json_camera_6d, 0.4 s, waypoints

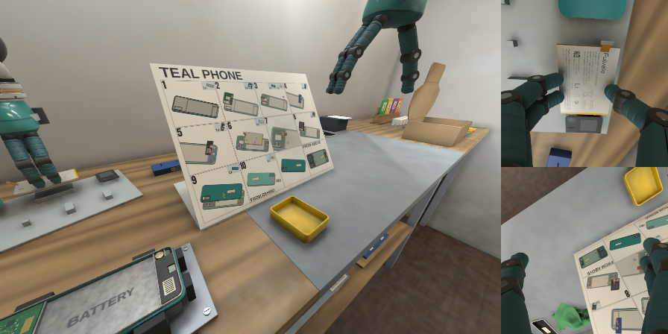R 227 -152 309, 0 90 43, -99 6 -12, 126, tips 0 -75 146, 12 74 147, -12 74 147. L -441 15 359, 0 90 43, -76 -28 59, 46, tips 0 32 145, 12 -31 147, -12 -31 147. Base. Camera 226, 0 -90 -43
{"right": {"position": [0.227, -0.152, 0.309], "rotation": [0.131, 0.424, -0.896, -0.991, 0.056, -0.118], "gripper": 0.126, "thumb": [0.000, -0.075, 0.146], "index": [0.012, 0.074, 0.147], "middle": [-0.012, 0.074, 0.147]}, "left": {"position": [-0.441, 0.015, 0.359], "rotation": [-0.654, 0.324, -0.684, -0.757, -0.285, 0.588], "gripper": 0.046, "thumb": [0.000, 0.032, 0.145], "index": [0.012, -0.031, 0.147], "middle": [-0.012, -0.031, 0.147]}, "base": [0.000, 0.000, 0.000]}

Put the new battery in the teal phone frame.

{"right": {"position": [0.227, -0.152, 0.308], "rotation": [0.131, 0.424, -0.896, -0.991, 0.056, -0.118], "gripper": 0.126, "thumb": [0.000, -0.075, 0.146], "index": [0.012, 0.074, 0.147], "middle": [-0.012, 0.074, 0.147]}, "left": {"position": [-0.380, 0.013, 0.307], "rotation": [-0.696, 0.308, -0.649, -0.718, -0.305, 0.626], "gripper": 0.031, "thumb": [0.000, 0.018, 0.142], "index": [0.012, -0.020, 0.144], "middle": [-0.012, -0.020, 0.144]}, "base": [0.000, 0.000, 0.000]}
